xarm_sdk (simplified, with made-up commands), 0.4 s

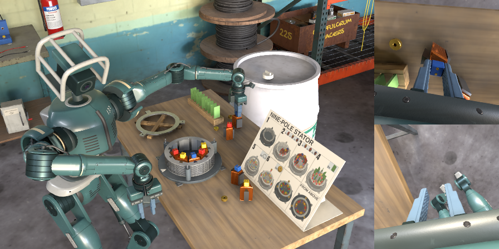R 442 -139 132, 0 0 -100, -52 -86 -1, 30. L 373 686 86, 0 1 -100, 77 -64 0, 22. Base. Camera 1164 -901 1130, -49 70 -53, 84 55 -5
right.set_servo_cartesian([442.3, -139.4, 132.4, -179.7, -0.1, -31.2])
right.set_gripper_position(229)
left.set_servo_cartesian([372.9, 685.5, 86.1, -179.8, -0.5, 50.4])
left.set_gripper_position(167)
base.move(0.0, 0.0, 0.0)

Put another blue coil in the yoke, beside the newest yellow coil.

right.set_servo_cartesian([442.0, -139.8, 132.7, -179.7, -0.1, -31.2])
left.set_servo_cartesian([371.8, 664.5, 176.1, -179.9, -0.9, 43.6])
left.set_gripper_position(0)
